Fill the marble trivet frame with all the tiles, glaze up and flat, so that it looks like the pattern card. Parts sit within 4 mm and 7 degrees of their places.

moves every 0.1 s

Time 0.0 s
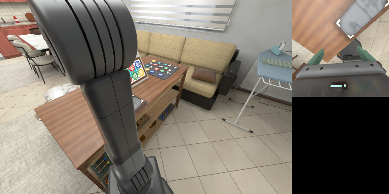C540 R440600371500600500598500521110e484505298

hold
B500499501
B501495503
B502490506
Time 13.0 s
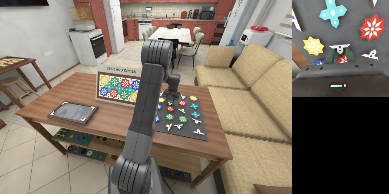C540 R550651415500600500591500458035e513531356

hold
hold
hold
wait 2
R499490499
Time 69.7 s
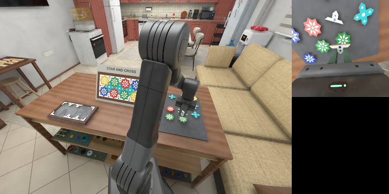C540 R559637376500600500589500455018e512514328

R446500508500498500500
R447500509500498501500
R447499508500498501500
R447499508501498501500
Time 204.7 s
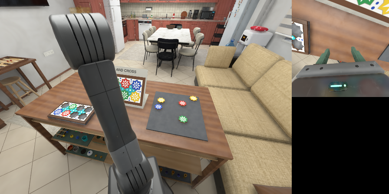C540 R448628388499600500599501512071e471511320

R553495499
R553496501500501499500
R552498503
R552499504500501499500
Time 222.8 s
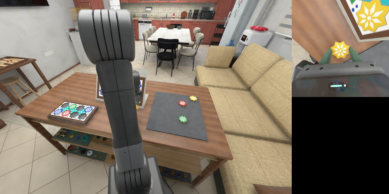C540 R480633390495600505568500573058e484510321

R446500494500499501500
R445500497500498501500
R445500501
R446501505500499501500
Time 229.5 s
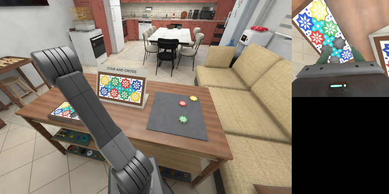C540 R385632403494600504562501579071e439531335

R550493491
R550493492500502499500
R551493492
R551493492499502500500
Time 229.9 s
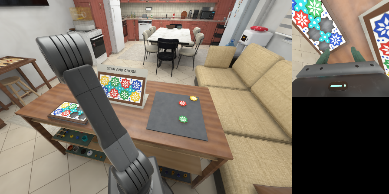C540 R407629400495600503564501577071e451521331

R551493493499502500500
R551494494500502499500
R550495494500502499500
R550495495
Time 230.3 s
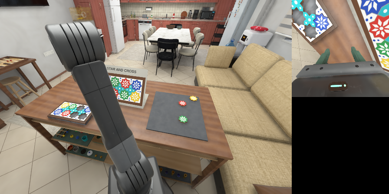C540 R429627397495600503566501575071e463515326

R551495495499501499500
R551495496499502499500
R551496497500502499500
R551496497500502499500
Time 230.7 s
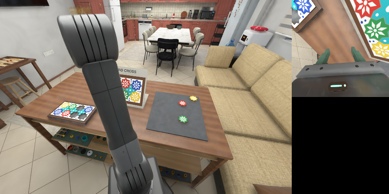C540 R451625395495600502568502573071e474511322

R551497498500502499500
R551498500500502499500
R551498501500502499500
R551498502499502499500
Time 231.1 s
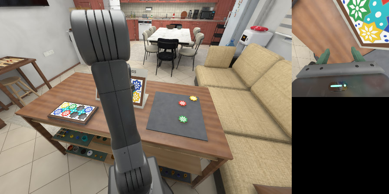C540 R474624395496600502570501571071e482510320

R551499502
R551500503500502499500
R550501504
R550501506500502499500
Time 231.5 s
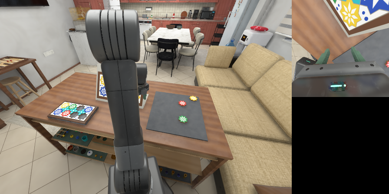C540 R496624397496600502572502570071e488510322

R551502507
R550503508500502498500
R550504509
R550504509500502499500
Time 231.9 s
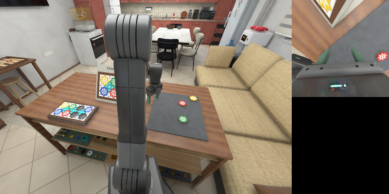C540 R518626400497600501574501568071e495512329

R549505510499502499500
R548505511499502499500
R548507513500502499500
R548508513
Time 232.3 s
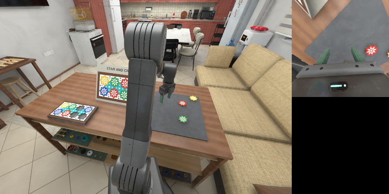C540 R540628405497600500576502565071e505517338

R547510514500502499500
R546513515
R546517516500502499500
R545520516
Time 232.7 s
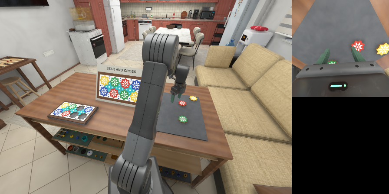C540 R561635412498600500578502563071e516526348

R538520515500502499500
R531519513
R522515509501501499500
R514511505501501499500
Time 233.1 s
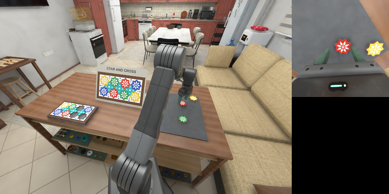C540 R575643418498600500579501561071e526536357

R506505502
hold
hold
hold
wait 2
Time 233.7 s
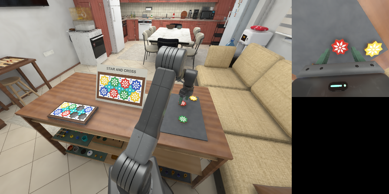C540 R577645419499600500579501561071e527538358

R498499500
hold
R498499499
hold
hold
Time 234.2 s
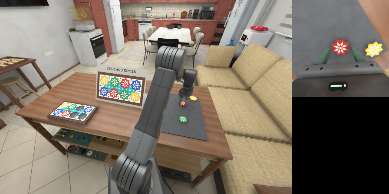C540 R577645419499600500579501561071e526537358

R499503500500501499500
R499507500
R499509500
R500508499
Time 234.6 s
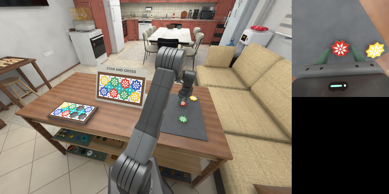C540 R576648419500600500580500560071e527539359

R499506499
R499503499
R499501499
hold
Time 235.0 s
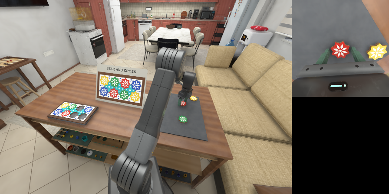C540 R576650419500600500580500560071e527539360

hold
R500499499500500499477
hold
hold
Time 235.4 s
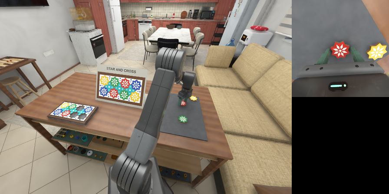C540 R577650419501600500580500560059e527539360

hold
hold
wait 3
R499490499
R498480499
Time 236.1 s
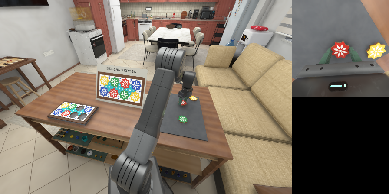C540 R576647419501600500580500560058e526539359

R492472495500499500500
R485469491
R476471486500498500500
R469476483
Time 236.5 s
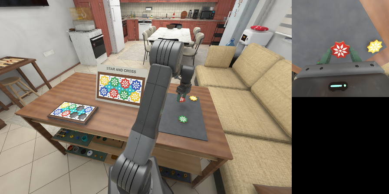C540 R568635414501600500578499562058e521530352

R461481481500498500500
R456485479500498501500
R454488480500498501500
R453489481499498500500
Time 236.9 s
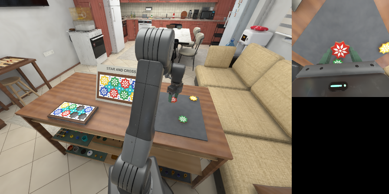C540 R549629406500600500576500565058e510520342

R452490483499498500500
R452491485500498500500
R451492486500497501500
R450493487500497501500
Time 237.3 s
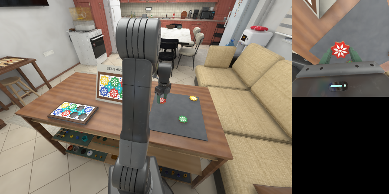C540 R528626400501600500574500567058e499514332

R450494490
R450496491500498500500
R450497492
R449497494500498501500
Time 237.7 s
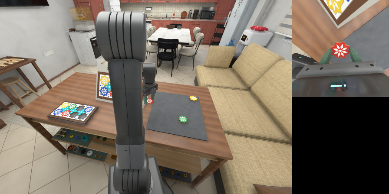C540 R506624397501600500572499569058e491511324

R449498495500497501500
R449499497
R449500498500498501500
R449501499500498501500
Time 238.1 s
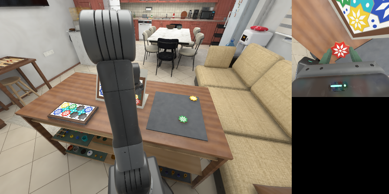C540 R483624395501600500570500572058e484510321

R450502500500498501500
R449503501500498500500
R449503502500498500500
R449503502500498501500
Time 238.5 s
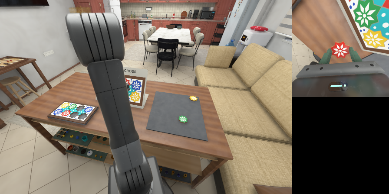C540 R461626396501600500567499574058e477511323

R450505503500498501500
R450505504500498501500
R450505504500497501500
R450505504
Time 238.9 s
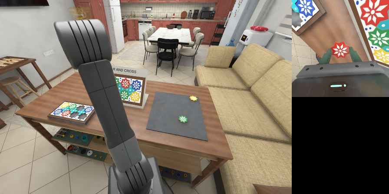C540 R439628397501600500565500576058e467515327

R450506505500498501500
R450506505500498500500
R451506505500498500500
R451507505501498501500
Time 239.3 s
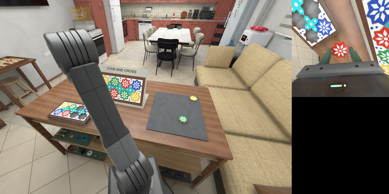C540 R416631400501600500562499578058e455520332

R451509505501498501500
R451510504500498501500
R451513504500498501500
R452515504500498501500
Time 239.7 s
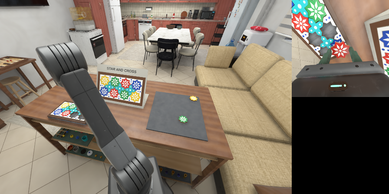C540 R394637402501600500560500580058e442529337

R458515503500497500500
R466514502
R476511501500499501500
R485507501500499501500
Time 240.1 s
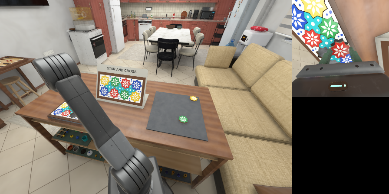C540 R380643403501600500558500582058e431539340

R493503501
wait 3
R501499499
hold
R502499499
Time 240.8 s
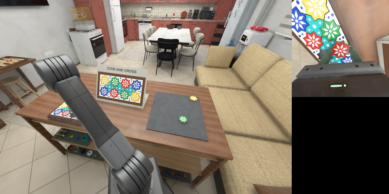C540 R379644403501600500557500582058e430540340

R503499499
hold
hold
hold
R501500499
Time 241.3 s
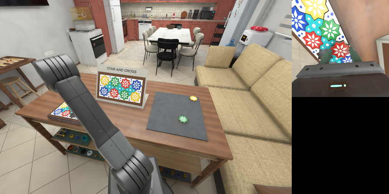C540 R379644403501600500557500582058e430540340

R501502499501500500500
R501504499
R501503500
R501502500
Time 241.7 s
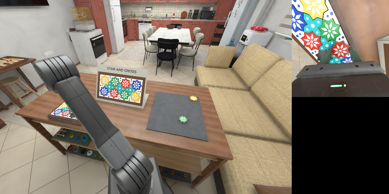C540 R380646403501600500557499582058e430540340

R501501500
R501501499
R501502499
hold
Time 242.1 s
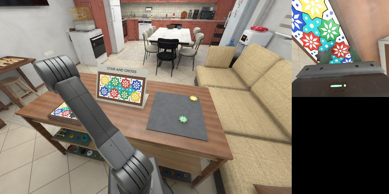C540 R380647403501600500557499582058e429541341

R501500500
hold
hold
hold
R501499499500500500510
R501499499500500500508
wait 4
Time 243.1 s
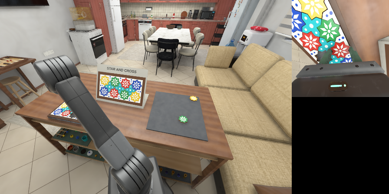C540 R380647403501600500557499582060e429541341

hold
hold
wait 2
R501490499
R502482499500500500505
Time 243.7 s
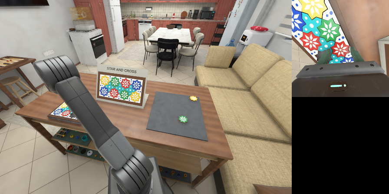C540 R380646403501600500557499582066e430540340

R510479499500501500500
R519482497500502500500
R530486496500503501500
R539491494500504500500
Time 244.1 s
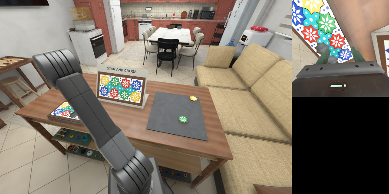C540 R387638402500600500560500580071e436534338

R547495493500504500500
R551498493500504500500
R553499493500504500500
R553499492500504500500
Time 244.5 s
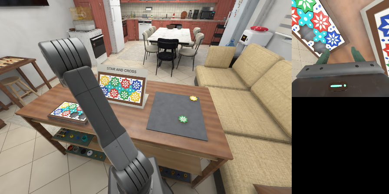C540 R409637400500600500565500576071e448525335

R553499492500504500500
R554499493500504500500
R554499493500504499500
R553499492500504499500
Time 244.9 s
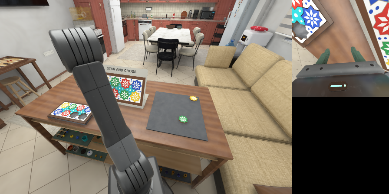C540 R432637396500600500569500572071e460518331

R553499492500504500500
R553499492500504500500
R553499492500504499500
R553499492500504499500
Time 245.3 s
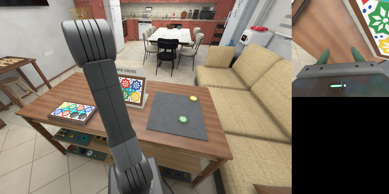C540 R455637393500600500574500568071e471514328

R553499493500504500500
R553500493500504500500
R553500493500504499500
R553499493500504499500
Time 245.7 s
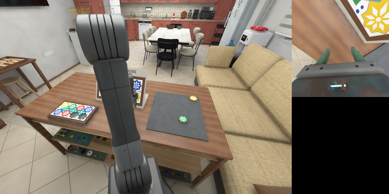C540 R479637390499600500578500563071e480512326

R553499493500504499500
R553500492500504499500
R553500493500504499500
R553499493500504499500
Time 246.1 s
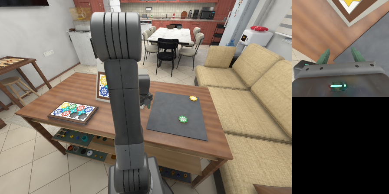C540 R502637387499600500581500558071e489511325

R553499493500504500500
R553499493500504500500
R553500494500504499500
R552500494500504499500
